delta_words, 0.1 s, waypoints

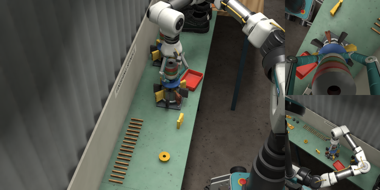R 78 1060 1133, 1 100 0, -97 1 23, 27, tips 0 -20 199, 18 10 198, -18 10 198. Camera 1195, -3 71 70, 100 4 0

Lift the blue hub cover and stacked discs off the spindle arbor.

R left 1 up 71 tipaway 0 close 14t500512496i487492495m514493495
